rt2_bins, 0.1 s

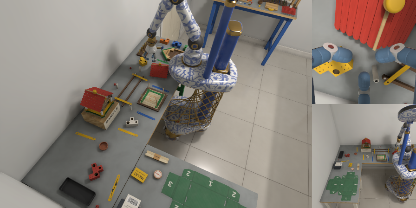R 389 -26 100, 0 2 -100, 24 97 2, 35, tips 0 -26 133, 22 13 133, -22 13 133. Base. Camera 140 1222 1183, 9 -59 -80, -98 -19 3

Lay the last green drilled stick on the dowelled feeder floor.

0 123 110 127 128 128 128 191 128 128 128 128 128 128 128 128 128 128 128 128
